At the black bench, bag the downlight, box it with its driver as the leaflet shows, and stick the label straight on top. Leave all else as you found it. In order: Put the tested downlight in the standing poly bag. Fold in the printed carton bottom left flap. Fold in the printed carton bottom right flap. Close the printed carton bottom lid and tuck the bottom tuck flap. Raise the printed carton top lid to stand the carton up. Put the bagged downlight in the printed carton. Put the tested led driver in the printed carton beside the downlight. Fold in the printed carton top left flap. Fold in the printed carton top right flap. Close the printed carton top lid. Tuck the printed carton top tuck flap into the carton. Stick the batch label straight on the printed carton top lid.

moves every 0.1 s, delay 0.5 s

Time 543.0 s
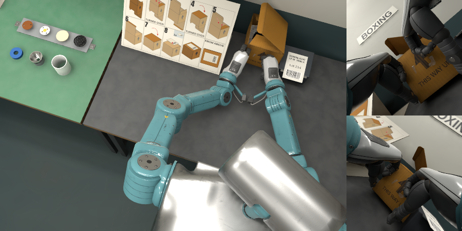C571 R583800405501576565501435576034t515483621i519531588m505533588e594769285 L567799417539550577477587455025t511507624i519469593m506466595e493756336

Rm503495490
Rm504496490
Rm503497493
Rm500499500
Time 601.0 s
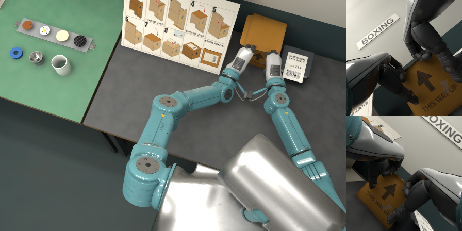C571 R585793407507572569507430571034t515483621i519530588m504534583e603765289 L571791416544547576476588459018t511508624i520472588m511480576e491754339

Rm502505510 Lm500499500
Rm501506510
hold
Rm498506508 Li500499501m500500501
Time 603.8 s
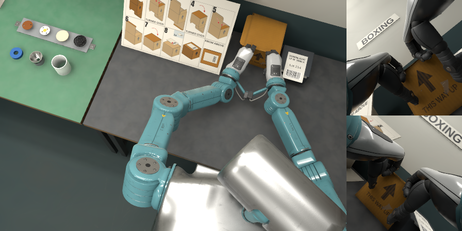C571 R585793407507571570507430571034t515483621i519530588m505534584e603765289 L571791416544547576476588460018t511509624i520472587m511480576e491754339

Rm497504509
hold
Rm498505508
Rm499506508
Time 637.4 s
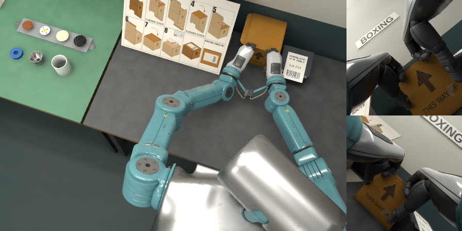C571 R585793409507572570507430571034t515483621i519530588m505534584e604763291 L571791418544548576476588459019t493509620i521473585m509476569e493753339

Rm497501506
Lt493487500
Rm498502505 Lt494485501
Rm498503504 Lt494484501
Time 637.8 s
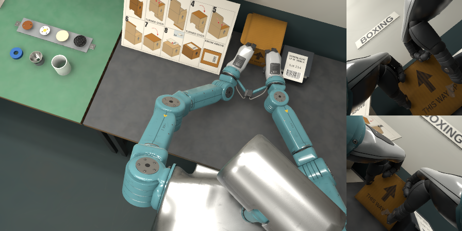C571 R585793409507571570506430571034t515483621i519530588m508534586e604763291 L571791418544548576476588458018t493508620i521473585m509476569e493753339

Rm499504503
Rm500505503
Rm502505503 Lt492494498
Rm502506504 Lt491492499m500501501
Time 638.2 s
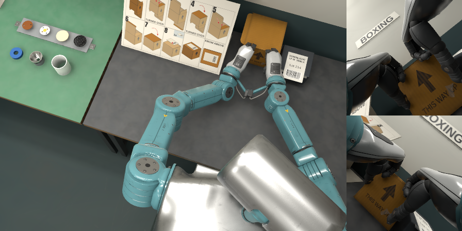C571 R585793409507571570507430571033t515483621i519530588m505532587e604763291 L571791418544548576476588458018t490507619i521473585m509475569e493753338

Rm502505506 Lt491490499
Rm502505508 Lt495486500
Rm501504508 Lt499491502m501502502
Rm500503508 Lt501495501
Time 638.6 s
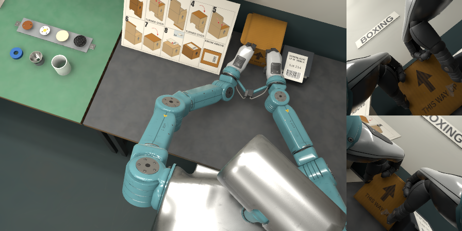C571 R585793409507572570507430571034t515483621i519530588m504533585e604763291 L571791418544548576477588458017t489507619i521473585m509475569e493753338

Rm498502507 Lt502500501m501502501
Rm497502507 Lt501499501
Rm497501506 Lt500499500
Lt500497501
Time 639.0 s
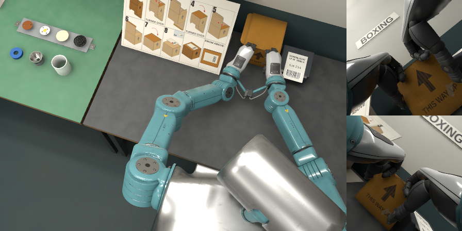C571 R585793409507571570506430571034t515483621i519530588m508534585e604763291 L571791418544547576476588459014t480502617i521473585m508473568e493753338

hold
Rm500504504 Lt500498500
Rm501505504 Lt500497501m500501501
Rm502507503 Lt501494502
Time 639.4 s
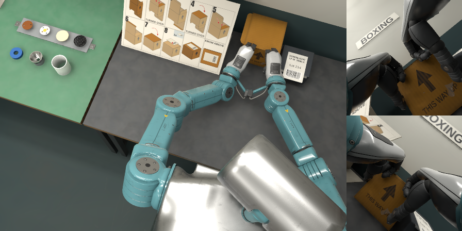C571 R585793409507571570506430571033t515483621i519530588m505532587e604763291 L571791418544547577476588460017t483506617i521473585m508474567e494753338

R504509507 L502508508t502488504
Rm502507505 Lt503486504
Rm501505508
R506508508m500504509
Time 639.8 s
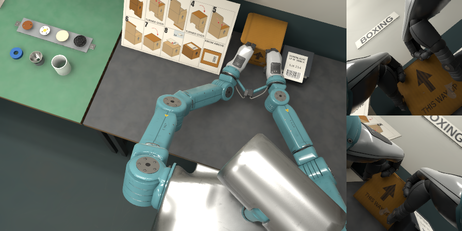C571 R586793409507572569507430572033t515483621i519530588m504532586e604763292 L571791419544547576476588459017t482506617i521474584m509475568e494753338

Rm498503508
Rm497503508
Rm497503508
Rm498503508
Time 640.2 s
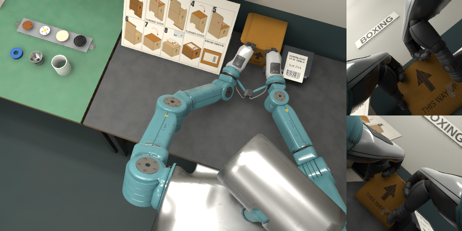C571 R585793409507572569506430572034t515483621i519530588m507534584e604763292 L571791419544547576476588459015t482503617i521473585m508473567e494753338

Rm499504508
Rm501504509
Rm502505509
Rm502506510
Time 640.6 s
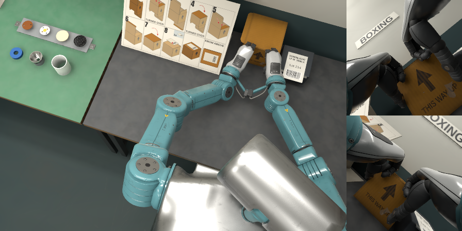C571 R585793409507572569507430571033t515483621i519530588m505533585e604763292 L571791419544548576476588459013t482501618i521473585m508473567e494753338

Rm502507509
Rm501507507
Rm500507506
Rm499507505
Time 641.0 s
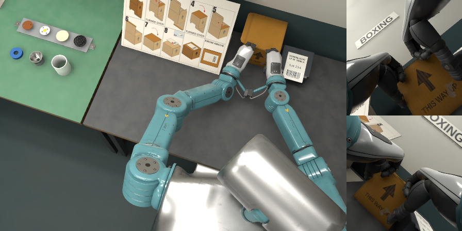C571 R585793409507572569507430571033t515483621i519530588m505532587e604763292 L571791419544548576476588459013t482501618i521473585m508473567e494753338

Rm497506506
hold
Rm498505509
Rm499504509
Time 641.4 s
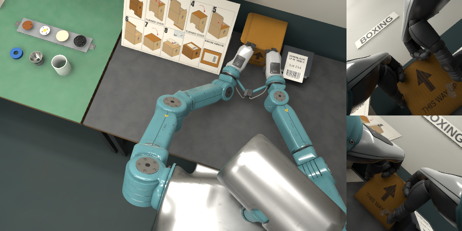C571 R585793409507572569506430571033t515483621i519530588m508533586e604763292 L571791419544548576476588459013t482501618i521473585m508473567e494753338

hold
Rm501504509
hold
Rm502505509
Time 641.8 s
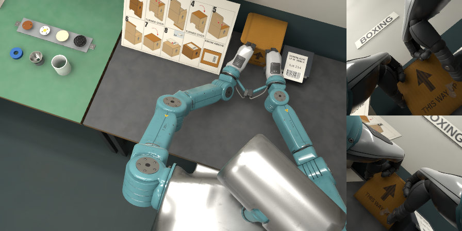C571 R585793409507572569507430571034t515483621i519530588m505534585e604763292 L571791419544548576476588459013t482501618i521473585m508473567e494753338

Rm502505508
hold
Rm500506507
Rm498506506
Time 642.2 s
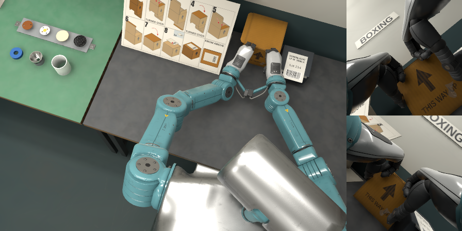C571 R585793409507572569507430571033t515483621i519530588m505532587e604763292 L571791419544548576476588459013t482501618i521473585m508473567e494753338

Rm497506505
hold
Rm498506506
Rm499506508
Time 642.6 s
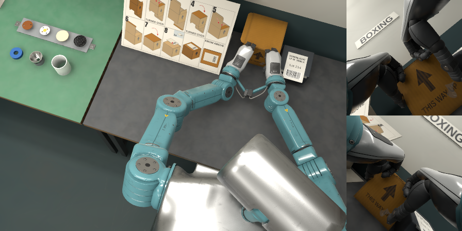C571 R585793409507572569506430571033t515483621i519530588m508532587e603763292 L571791419544548576476588459013t482501618i521473585m508473567e494753338

Rm499505510
Rm501505509
Rm502505509
Rm502505509
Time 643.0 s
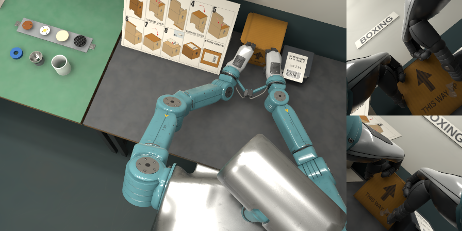C571 R585793409507572569507430571034t515483621i519530588m505533585e604763292 L571791419544548576476588459013t482501618i521473585m508473567e494753338

Rm502504509
hold
L503507509
R507509508m499505506 L503507510
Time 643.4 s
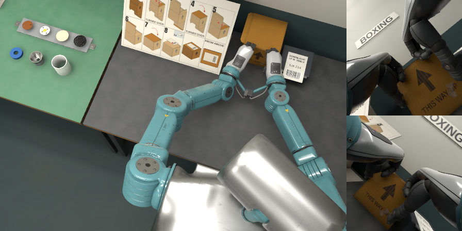C571 R585793409507572569507430571034t515483621i519530588m505533586e604763292 L571791419544548576476588459013t482501618i521473585m508473567e494753338

R507509509m497505505
hold
Rm498506505
Rm498506506
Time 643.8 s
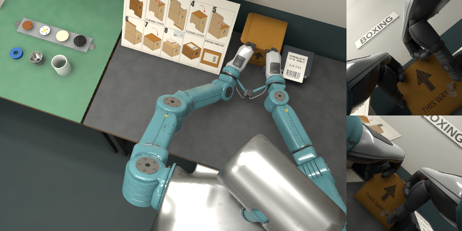C571 R585793409507572569506430571033t515483621i519530588m508532588e603763292 L571791419544548576476588459013t482501618i521473584m508473567e494753338

Rm499506508
Rm500506510
Rm502506510
Rm502506510
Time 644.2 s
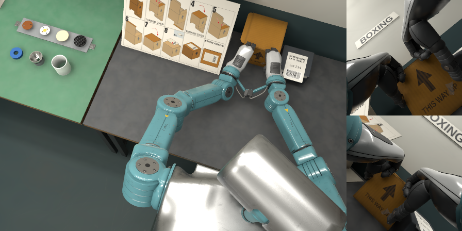C571 R585793409507572569507430571033t515483621i519530588m505533585e603763292 L571791419544547576476588459013t482501618i521474584m508473567e494753338

Rm502506510
hold
Rm501506510
Rm500506510
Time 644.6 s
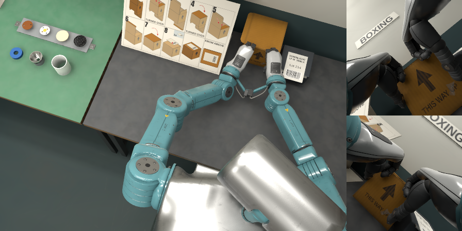C571 R586793409507572569507430571033t515483621i519530588m504533585e603763292 L571791419544547576476588459013t482501618i521474584m508473567e494753338

hold
Rm498506510
hold
Rm498506509
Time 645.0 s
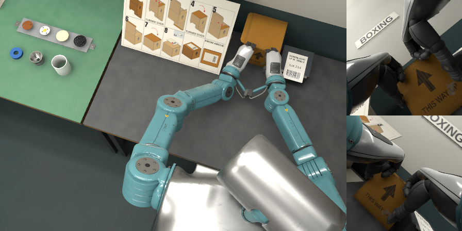C571 R585793409507572569506430571033t515483621i519530588m507533586e603763292 L571791419544547576476588459013t482501618i521474584m508473567e494753338

Rm498506508
hold
Rm500507507
Rm502506506
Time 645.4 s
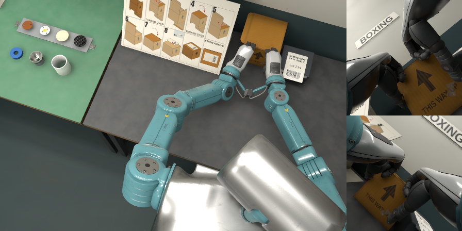C571 R585793409507572569506430571033t515483621i519530588m506532587e603763292 L571791419544547576476588459013t482501618i521474584m508473567e494753338

Rm502506506
Rm502506507
Rm502506509
R506509508m501506510
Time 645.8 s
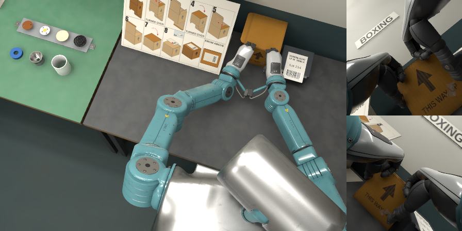C571 R586793409507572569507430571033t515483621i519530588m503533587e604763292 L571791419544548576476588459013t482501618i521474584m508473567e494753338

hold
Rm498506510
Rm497506510
hold
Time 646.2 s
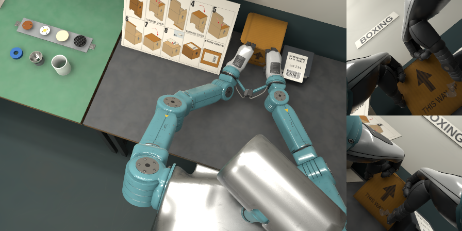C571 R585793409507572569506430571034t515483621i519530588m507533585e603763292 L571791419544548576476588459013t482501618i521474584m508473567e494753338

Rm498506510
hold
hold
Rm501506509
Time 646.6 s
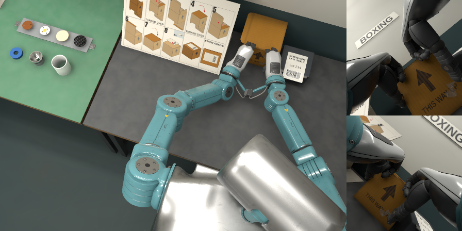C571 R585793409507572569506430571033t515483621i519530588m506533586e603763292 L571791419544548576476588459013t482501618i521474584m508473567e494753338

Rm502506508
Rm502506507
Rm502506506
hold
